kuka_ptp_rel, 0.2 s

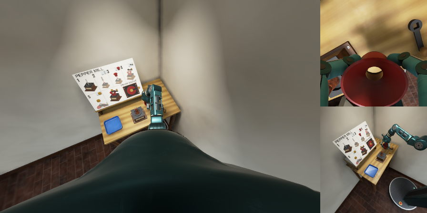R joints 1 26 74 32 -76 125, 564 45 115, -1 0 -100, -61 -79 0, 49, tips 0 -31 152, 29 17 152, -29 17 152. Torso joints 837. Base. Camera 97 -6 875, 50 -4 -87, -8 -100 0

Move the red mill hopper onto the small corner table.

PTP_REL {A1 0.80, A2 0.37, A3 -9.87, A4 0.77, A5 10.37, A6 -1.82}
GRIP(34.2)
